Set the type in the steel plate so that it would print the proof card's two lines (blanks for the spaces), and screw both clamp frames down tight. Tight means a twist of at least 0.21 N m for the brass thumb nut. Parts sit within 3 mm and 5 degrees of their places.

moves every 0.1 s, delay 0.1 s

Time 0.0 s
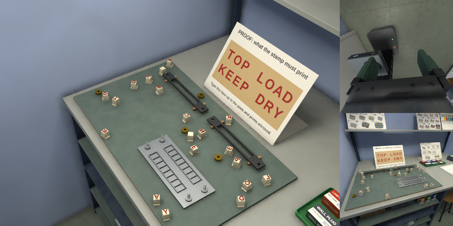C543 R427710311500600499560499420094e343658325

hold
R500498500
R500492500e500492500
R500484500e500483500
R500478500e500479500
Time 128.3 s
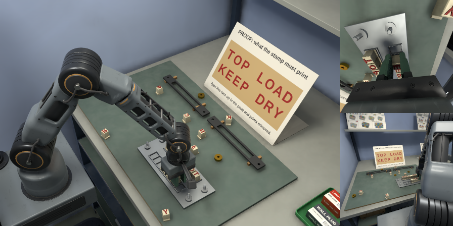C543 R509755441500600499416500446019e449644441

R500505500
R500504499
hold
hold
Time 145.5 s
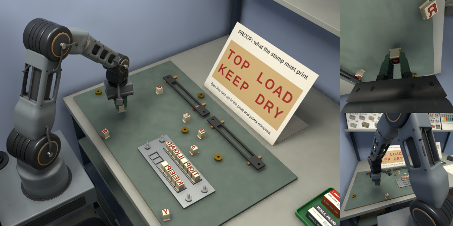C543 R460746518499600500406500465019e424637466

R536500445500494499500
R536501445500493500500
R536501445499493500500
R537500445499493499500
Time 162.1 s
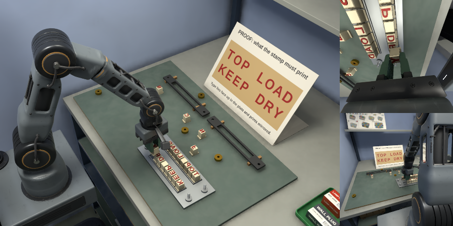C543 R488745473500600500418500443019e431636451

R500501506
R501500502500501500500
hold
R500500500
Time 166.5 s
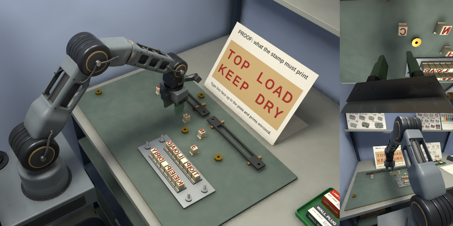C543 R508744520499600500579500439047e449654475

R517500538501454499500
R517500538501453499500
R517500538501454500500
R517500537501455500500
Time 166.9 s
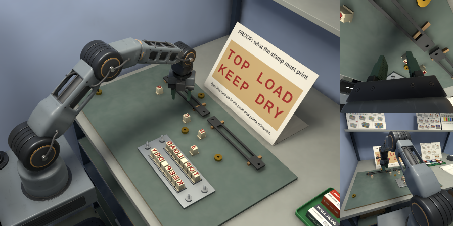C543 R516745537499600500600501505047e455668484

R515499533501460499500
R512499527501467499500
R508499517501479499500
R504500509501490499500
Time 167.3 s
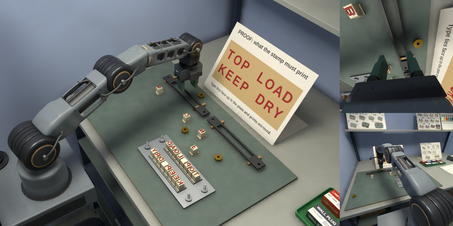C543 R521745549499600500586501552047e459686491

R502499504501496500500
R501499501500499500500
hold
hold
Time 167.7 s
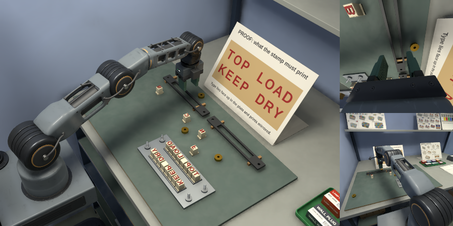C543 R521745549500600500584500555047e459688492

R501502500
R502506501
R502514500
R501522500
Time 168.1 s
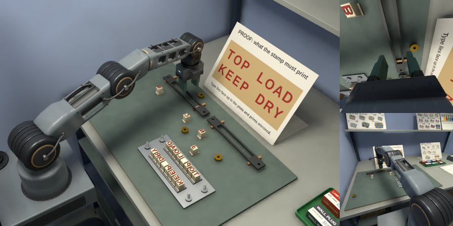C543 R522748550500600500584500554047e460690492

R501526500
R501528500
R500522500
R500514500
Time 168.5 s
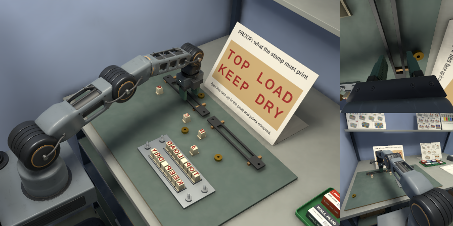C543 R522759550500600500584500554047e460695493

R500506500
hold
hold
R500500500500500500460
R500500500500500500460
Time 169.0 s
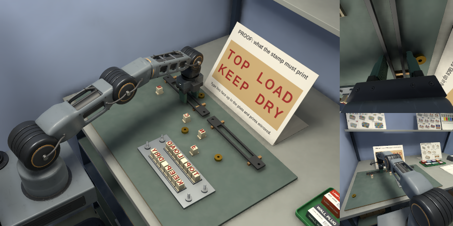C543 R522761550500600500584500555047e461696493

R500501500500500500460
hold
R500500500
R500500500500500500460
hold
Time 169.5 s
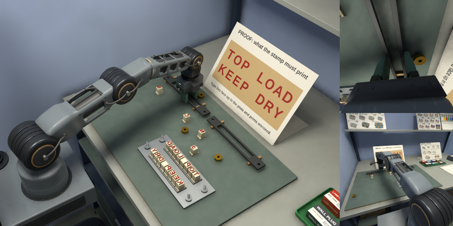C543 R522761550500600500584500555036e461696493

hold
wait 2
R500494499
R499488496
R499479485
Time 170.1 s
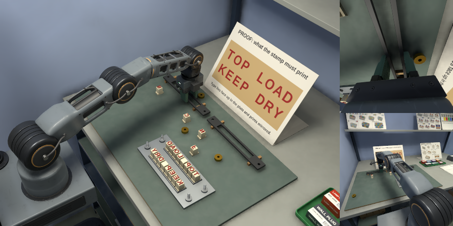C543 R522758549500600500584500555035e460693492

R499475471
R498480455
R496491443500501500500
R495498437
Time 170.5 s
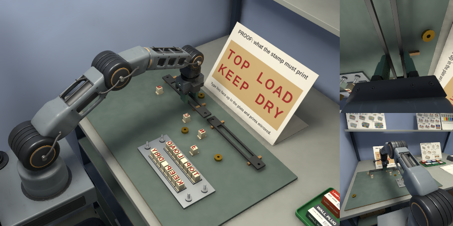C543 R521751531500600501584499554035e458670482

R495500435
R496501434
R496501435
R496501435
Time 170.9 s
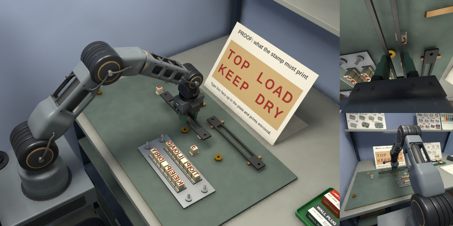C543 R519750502500600501584499554035e455655468

R496501435
R497501435
R497500437
R497500444
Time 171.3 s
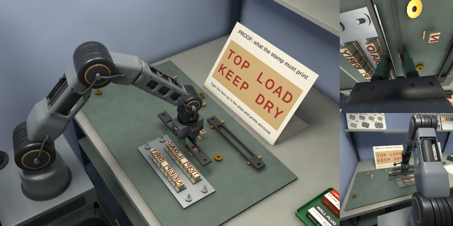C543 R517751474500600501584500554035e452648454

R497500454
R499501471
R500501486
R500500495
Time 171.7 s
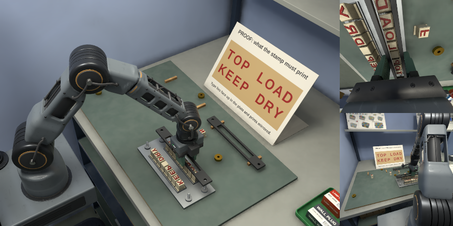C543 R516751460500600500584500554035e451647448

R500500498500501500500
R500500500
hold
hold
hold
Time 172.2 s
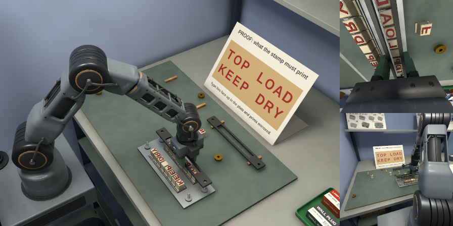C543 R516751459500600500584500553035e451646448

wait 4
R500501499
R500504499
R500507500
R500508500
R500507500
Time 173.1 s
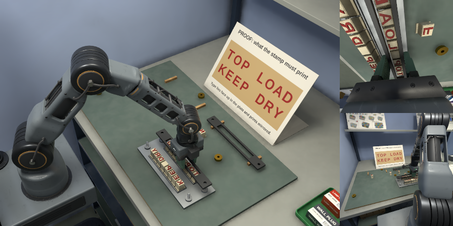C543 R516753459500600500584500553035e453648448

R500505500
R500504500
hold
hold
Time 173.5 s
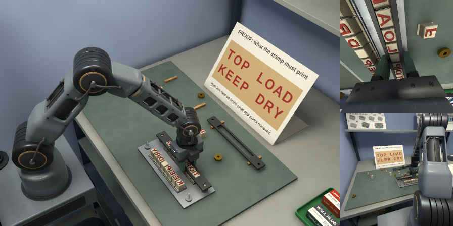C543 R516755459500600500584500554035e453648449

hold
R500502500
R500504500
R500506500
R500506500
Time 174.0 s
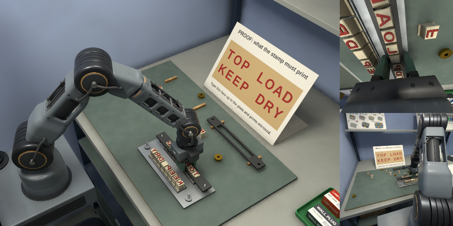C543 R516757459500600500584500554035e454649449

R500505500
R500505500
R500504500
R500503500
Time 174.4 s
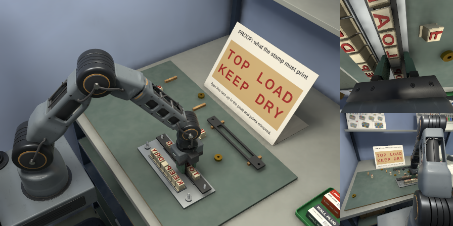C543 R516759459500600500584500554036e455650449

hold
hold
R500502500500500500510
hold
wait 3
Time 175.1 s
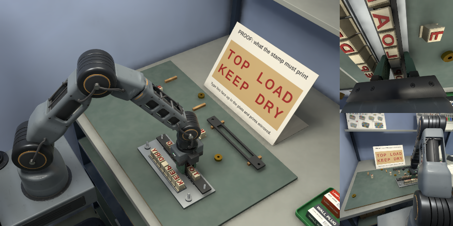C543 R516760459499600500584500554045e456650449

hold
R500496500
R500491500
R502481502500505500500
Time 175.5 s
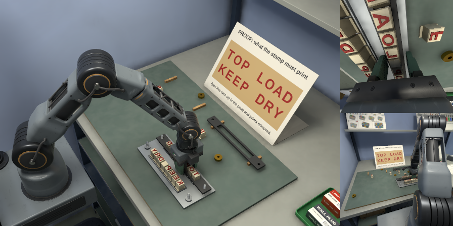C543 R516758459500600500584500553045e455649449

R505468506500513500500
R510466511500524500503
R515475517500536501500
R519487521500544501500
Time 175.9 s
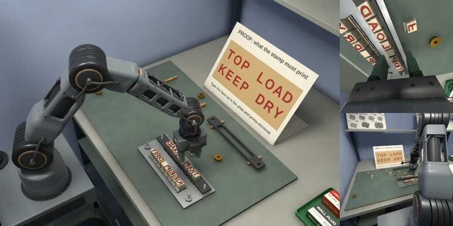C543 R521745464500600500598500520045e451647450

R520495523500548501500
R520499523500550500500
R521500523500550500500
R521500523500550501500
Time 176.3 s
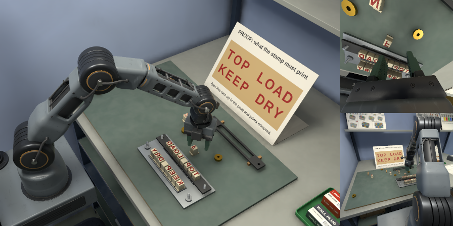C543 R530744474500600500585500448048e457653455

R520500522500550501500
R520500522500550500500
R520500523500550500500
R521500523500550500500
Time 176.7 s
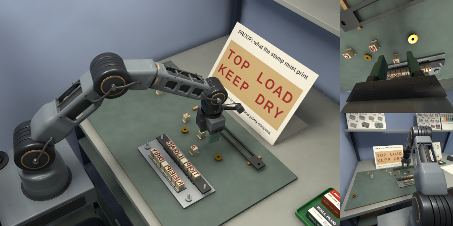C543 R539744484499600500525500403048e464662460

R521500523500550500500
R520500523500550500500
R520500523500550500500
R519500521500547500500
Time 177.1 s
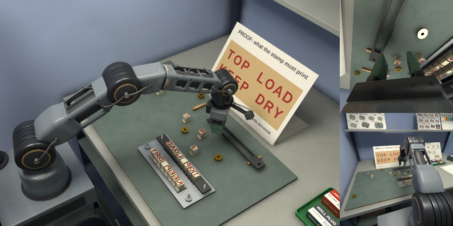C543 R548744494500600500451500413048e470674465

R518500519500541500500
R513500514500531500500
R508500509501518500500
R504499504501508500500
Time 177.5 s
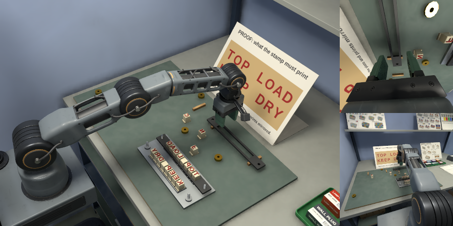C543 R553744500499600500417500445048e475690469

hold
hold
hold
R501502500500500499500
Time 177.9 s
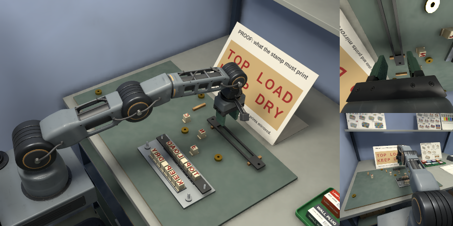C543 R554744500499600500415500447048e475692469

R501506500
R500514500500501500500
R500523500
R500528500
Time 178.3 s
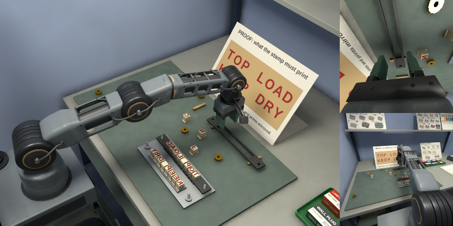C543 R554750500500600500415500448048e475693469

R500528500
R501522500
R501514500
R500506500
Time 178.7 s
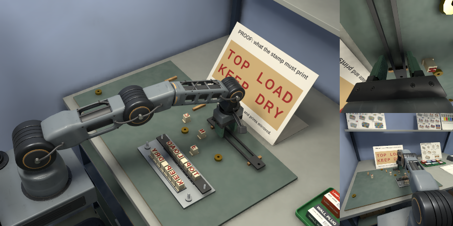C543 R554760500500600500415500448048e476697469

hold
R500500500
R500500500500501500460
R500500500500501500460
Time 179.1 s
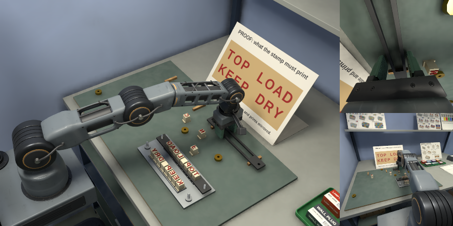C543 R554760500500600500415500448048e476697469

R500500500500500500460
R500501500500500500460
R500501500500500500462
hold
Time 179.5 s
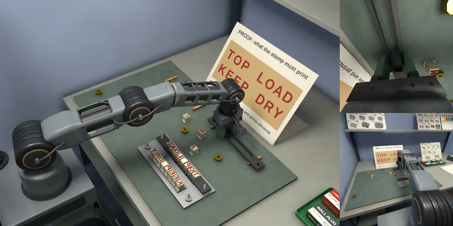C543 R554760500500600500414500448036e476697469

hold
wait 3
R499494499
R496487497
R488480493
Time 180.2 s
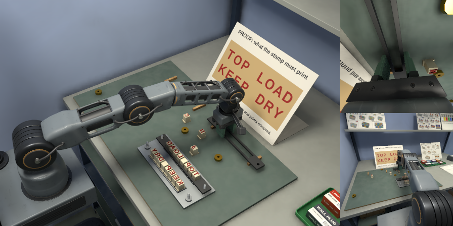C543 R553758500500600500415500448035e475693469

R479477488
R472479484
R463488479
R455496475499499501500
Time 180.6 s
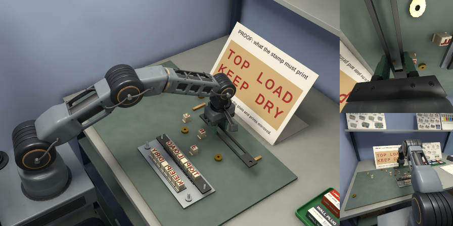C543 R541750493501600501415501448035e467668465

R448499471
R442501468
R439501466500499501500
R438501465
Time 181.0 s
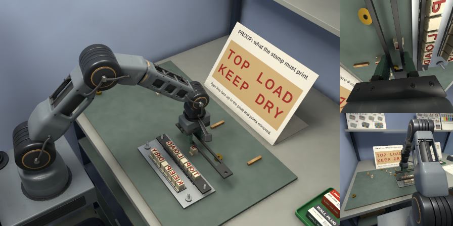C543 R517750480500600501416501447035e452649457

R442501468
R450501472
R464501480
R480501489
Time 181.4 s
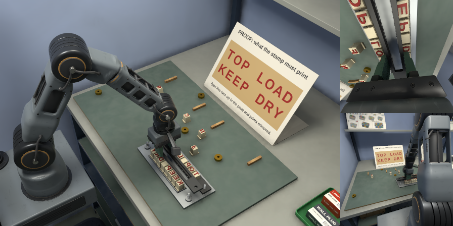C543 R495750468500600501416501446035e438639451

R492501495
hold
hold
hold
hold
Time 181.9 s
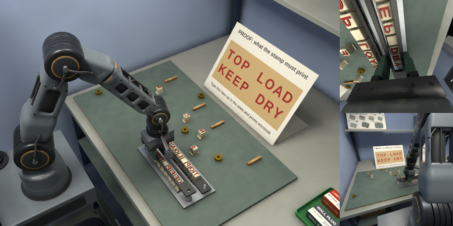C543 R493750467499600501416500446035e437638450

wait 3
R500501501
R499504501
R499506501499499500500
R500507500
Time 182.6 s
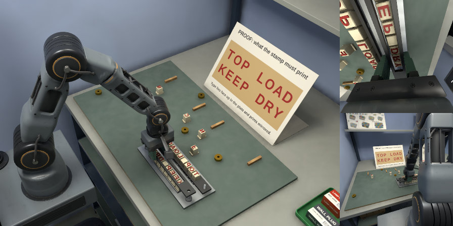C543 R493752467499600500416499446035e438639451

R501507500
R500506500
R500504500
hold
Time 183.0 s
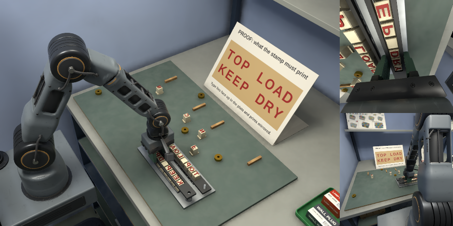C543 R493754467499600500416499445035e440640451

hold
hold
R500502500
R500504500
R500506500
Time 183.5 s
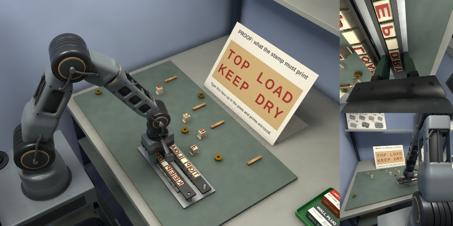C543 R493755467499600500416499446035e440640451

R500506500
R500506500
R500505500
R500504500
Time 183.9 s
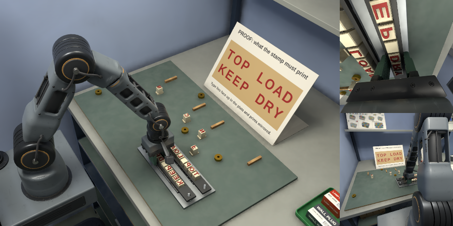C543 R493758467499600500416499445035e442641452

R500503500
hold
hold
R500500500500500500510
hold
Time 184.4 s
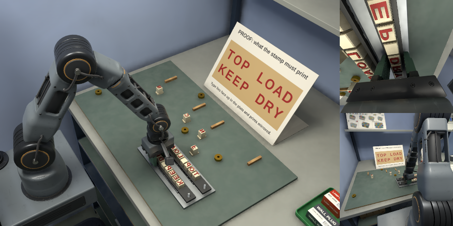C543 R493759467499600500416499445035e443641452

hold
hold
R500499500
R500495500
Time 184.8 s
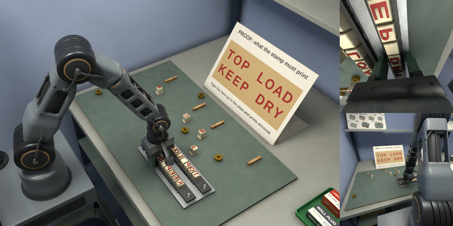C543 R493759467499600500416499445045e443641452

R500490500500499500500
R502484503500494500500
R505480507500487499493
R508485513500476499500
